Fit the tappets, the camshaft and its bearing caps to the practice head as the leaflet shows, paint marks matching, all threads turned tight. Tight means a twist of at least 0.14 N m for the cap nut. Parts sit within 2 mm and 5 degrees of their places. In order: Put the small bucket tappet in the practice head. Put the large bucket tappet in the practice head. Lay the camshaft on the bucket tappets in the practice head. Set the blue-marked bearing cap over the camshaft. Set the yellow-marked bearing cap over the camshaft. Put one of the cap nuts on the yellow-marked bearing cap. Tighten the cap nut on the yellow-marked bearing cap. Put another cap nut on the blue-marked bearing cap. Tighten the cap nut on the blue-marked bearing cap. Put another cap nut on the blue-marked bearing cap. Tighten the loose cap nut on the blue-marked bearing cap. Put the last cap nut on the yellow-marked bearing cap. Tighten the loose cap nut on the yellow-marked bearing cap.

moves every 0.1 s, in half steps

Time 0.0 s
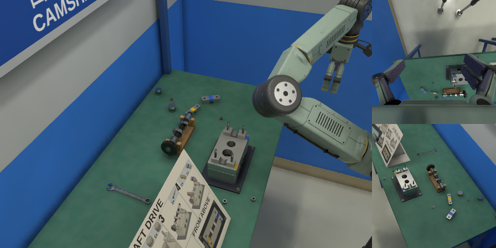C541 R613657481500600500454500411120e552627422

hold
B503498501
B510493502
B520485504
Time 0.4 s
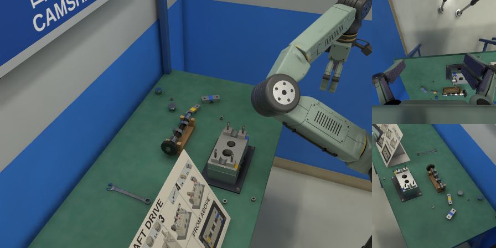C541 R611657483500600500455500411120e551626423

B531478507
B539472509
B546467510
B550464511
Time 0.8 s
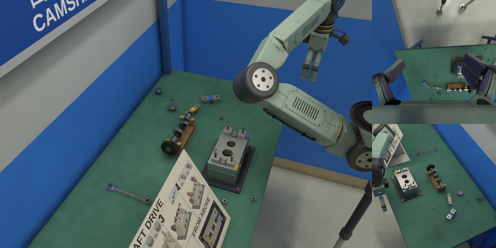C541 R598657500500600500457500410120e541627437

B554461512
B553462512
B552463512
B548466511
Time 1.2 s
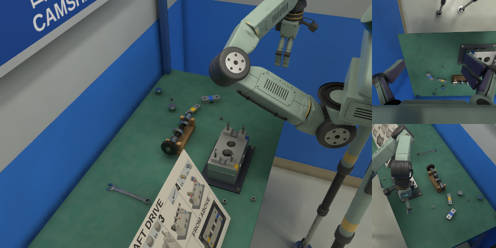C541 R581657522500600500460500408120e526627457

B543469510
B536475508
B527481506
B517487504
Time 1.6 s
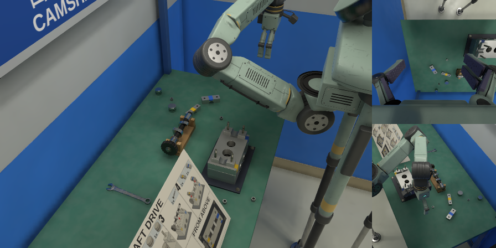C541 R570657535500600500463500407120e515627470

B507494502
hold
hold
hold
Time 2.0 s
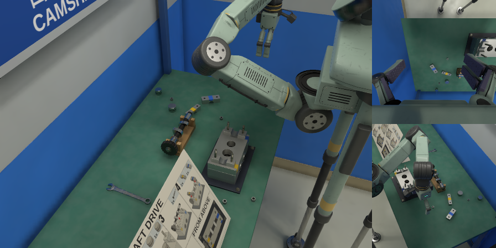C541 R569657536500600500463500407120e514627472

hold
hold
hold
R471514510500500500460
R438530522500500500460
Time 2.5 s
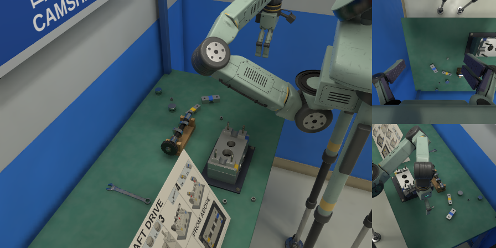C541 R567658537500600500463500407119e513628472

R415540527500500500460
R407542530500500500460
R406544531500500500460e486526476
R401546532501500502460e495508470
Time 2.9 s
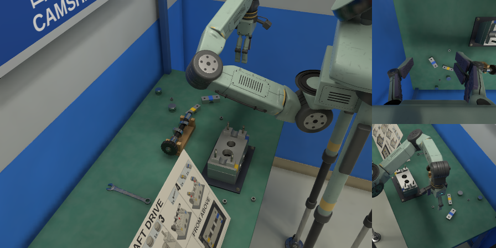C541 R549667543501600500463500407087e509636468

R401544532501500502460e494512480
R403542531501500502500
R402546533
R402546533e499504498
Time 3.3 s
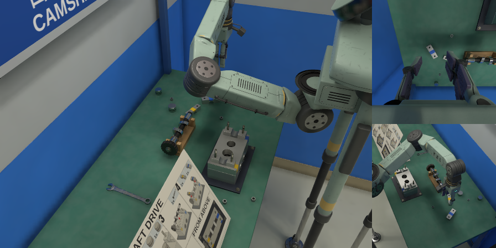C541 R528676550501600500463500407051e507641466

R404544532e501496502
R403542531
R402546533
R404544532
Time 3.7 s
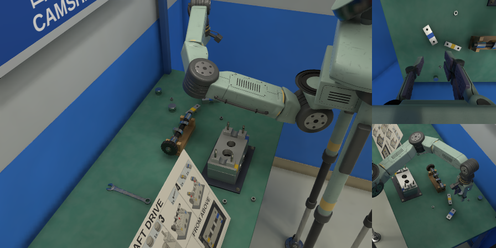C541 R507686557501600499463500407047e506644469

R402544533
R402544533
R402546533
R401544535
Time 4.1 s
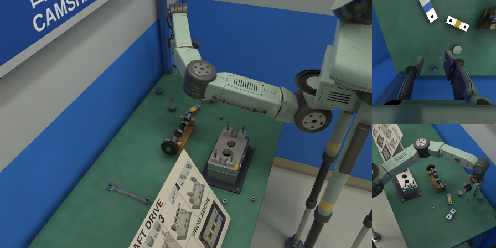C541 R487695564501600499463500407047e506650477

R404544532
R406544531
R410550531
R423554529
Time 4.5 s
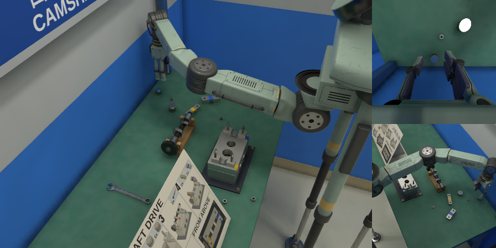C541 R467705570501600500463500407047e509655491

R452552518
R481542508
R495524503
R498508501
